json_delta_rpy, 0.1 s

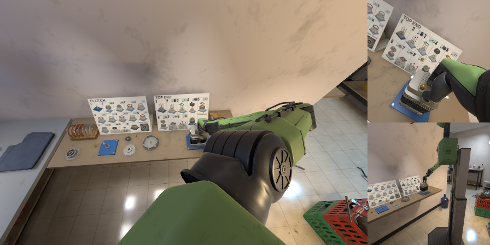R 301 -438 212, 8 7 -99, 73 -68 1, 11, tips 15 28 125, 15 64 125, 7 44 74, -10 40 66. Base. Head -49 54. Camera 98 -55 892, 38 -44 -81, -75 -66 0

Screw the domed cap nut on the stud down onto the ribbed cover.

{"arm": {"position": {"x": 1.0, "y": 0.9, "z": 0.0}, "rotation": {"roll": -0.2, "pitch": 0.2, "yaw": 2.0}}}
